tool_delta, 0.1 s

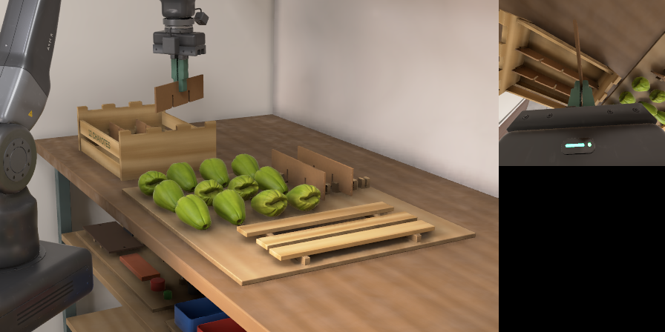R -153 332 1853, 1 100 0, 89 -1 -46, 3. Camera 505, 0 27 96, 100 -1 0

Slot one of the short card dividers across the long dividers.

R504435499501500519497
